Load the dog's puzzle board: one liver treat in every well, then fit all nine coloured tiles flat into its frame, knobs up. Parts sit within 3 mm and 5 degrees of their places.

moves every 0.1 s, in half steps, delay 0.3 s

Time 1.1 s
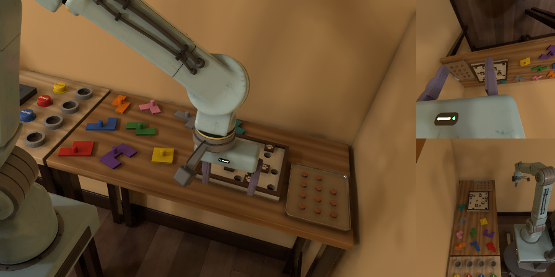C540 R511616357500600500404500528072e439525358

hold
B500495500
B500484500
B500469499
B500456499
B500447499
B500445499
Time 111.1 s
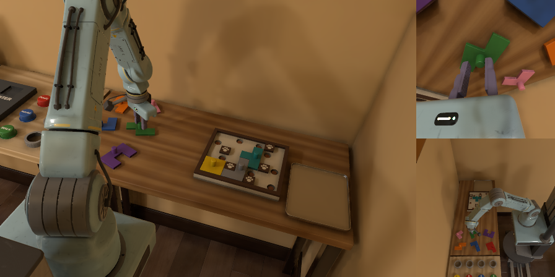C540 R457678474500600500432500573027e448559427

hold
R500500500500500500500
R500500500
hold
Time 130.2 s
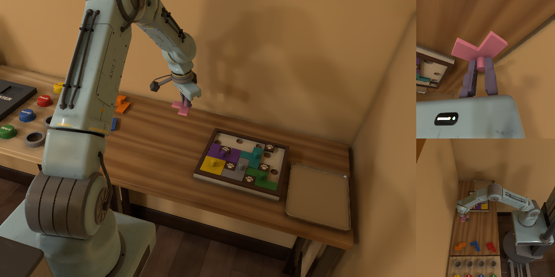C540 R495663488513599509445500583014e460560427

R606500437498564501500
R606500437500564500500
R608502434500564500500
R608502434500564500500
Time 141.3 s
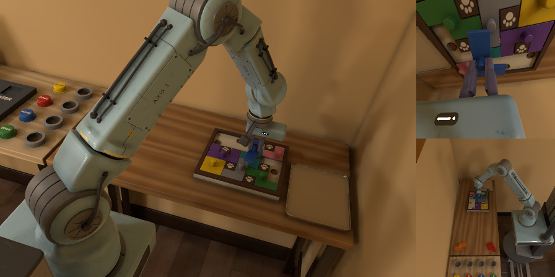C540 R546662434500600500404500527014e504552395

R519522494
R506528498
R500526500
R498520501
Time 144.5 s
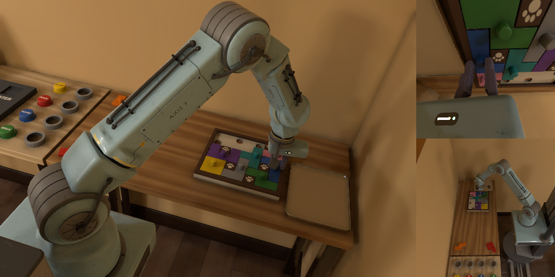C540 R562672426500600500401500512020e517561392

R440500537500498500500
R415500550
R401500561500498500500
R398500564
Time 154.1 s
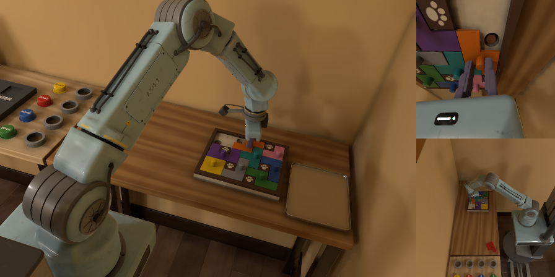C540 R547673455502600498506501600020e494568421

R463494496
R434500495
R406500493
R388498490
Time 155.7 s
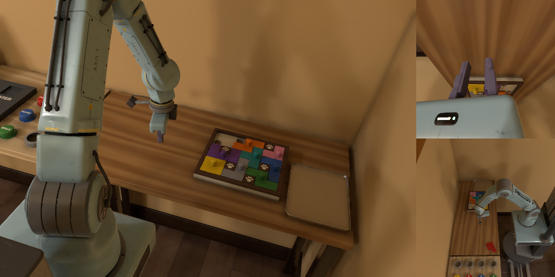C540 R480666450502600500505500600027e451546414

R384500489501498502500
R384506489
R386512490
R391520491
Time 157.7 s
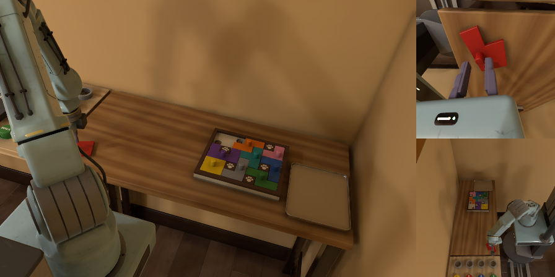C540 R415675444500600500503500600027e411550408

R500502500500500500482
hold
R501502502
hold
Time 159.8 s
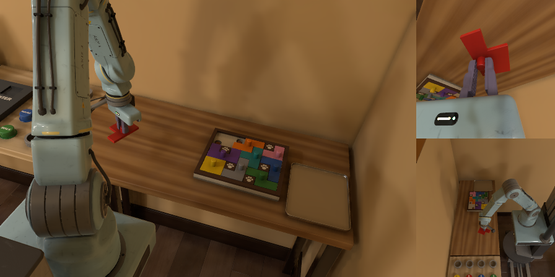C540 R453662449500600500424500565014e445541408

R612500519501422498500
R614498518502422499500
R616498518500422500500
R616498520502422499500
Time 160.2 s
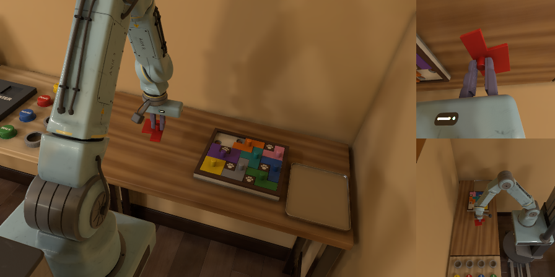C540 R478663453500600500401500511014e466543408

R612500519502422499500
R611500517501424498500
R610500517501426498500
R601500516502432499500
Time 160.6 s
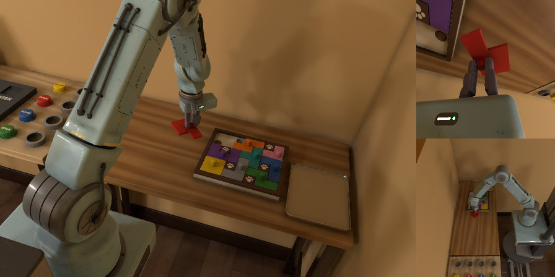C540 R500662456500600500408500461014e487548406

R574506511502450499500
R544516508502468499500
R518524505500484500500
R507528502
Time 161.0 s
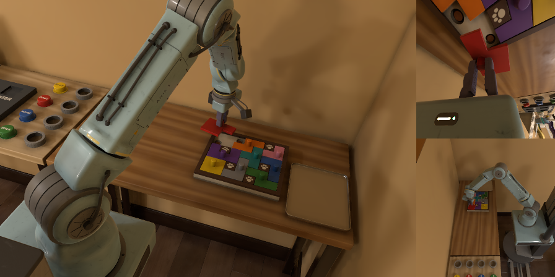C540 R526663460500600500448500415014e504556402

R500526500
R498520501
R500510500
R500504500
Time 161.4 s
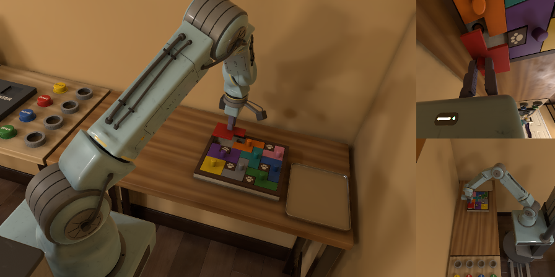C540 R532667461500600500461500408014e509562403

hold
hold
R503498495
R503500491
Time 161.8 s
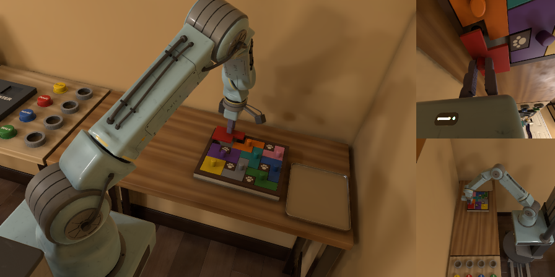C540 R532670461500600500461500408014e510563404

R503506491
R501514498
R500516500
R500514500
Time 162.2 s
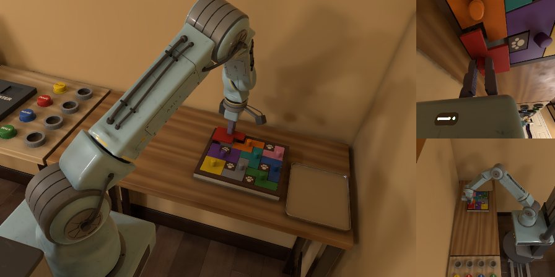C540 R532670460500600500461500408014e510563403

R500510500
R500508500
R500504500
R500502500
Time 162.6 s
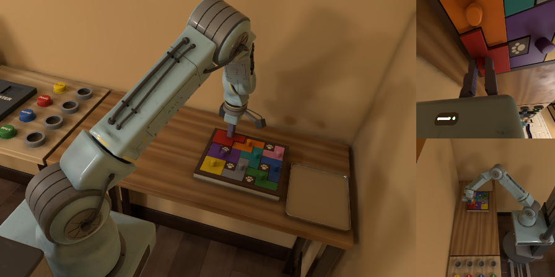C540 R533673459500600500461500408014e511564404

hold
hold
R500502500500500500510
R500502500500500500507
hold
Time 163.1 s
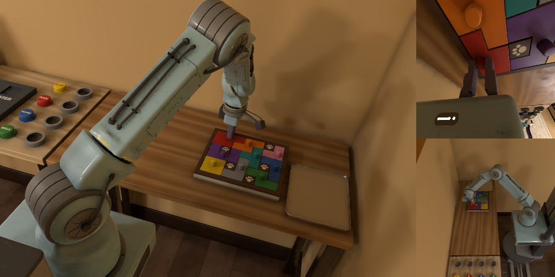C540 R533674459500600500461500408014e511565405

hold
R500492500
R499480498
R499462496
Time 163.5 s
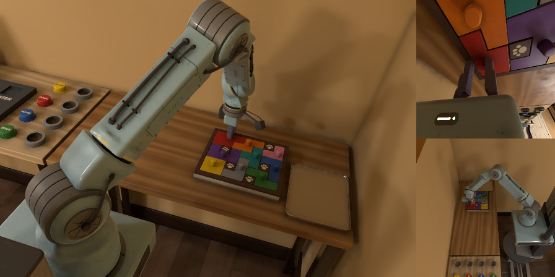C540 R533675459500600500461500408021e511565405

R499446498
R496432495500500500540
R490426488500498500540
R480424475500500500540
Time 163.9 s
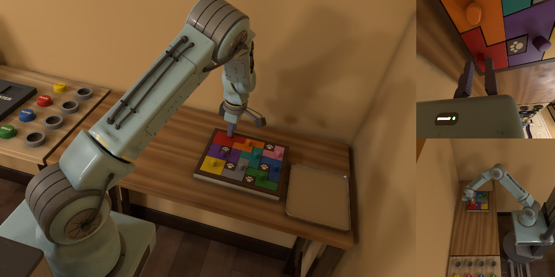C540 R533670459500600500461500408021e510562403

R469430459500500500538
R461442447
R458458442
R457474440
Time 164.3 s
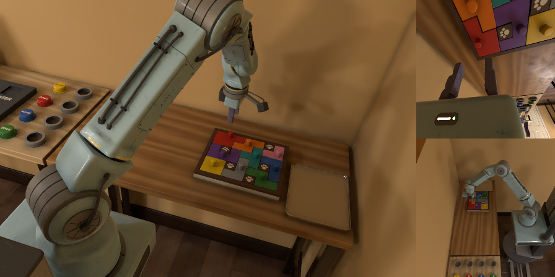C540 R530655456500600500461500408047e505552396

R456490442
R458498444498500501500
R459500446
R468500455
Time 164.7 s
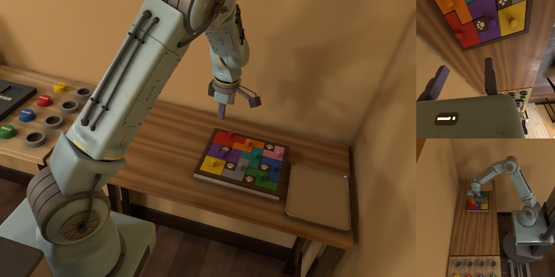C540 R521645444500600501461501408072e496541385

R478502469
R489502484
hold
hold
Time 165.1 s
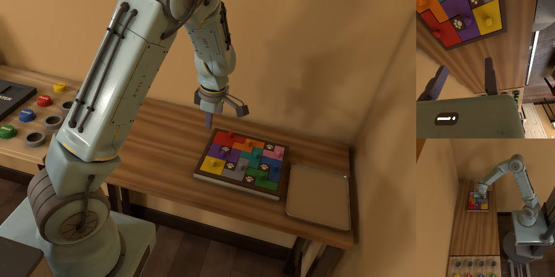C540 R513644433500600500461500408072e490535379

hold
hold
hold
hold
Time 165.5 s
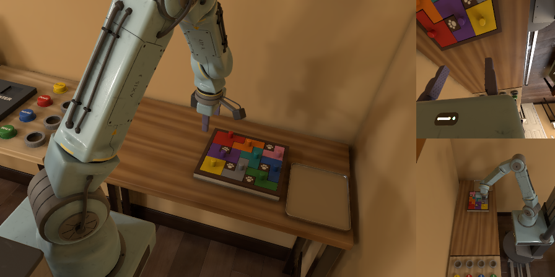C540 R512644431500600500461500408072e489534378

hold
hold
hold
hold
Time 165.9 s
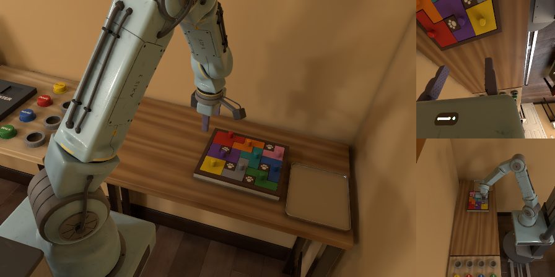C540 R512644431500600500461500408072e489534378

hold
hold
hold
hold
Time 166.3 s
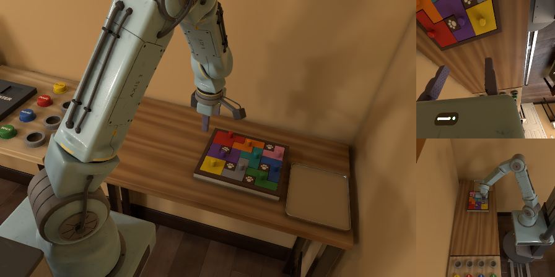C540 R512644431500600500461500408072e489534378

done
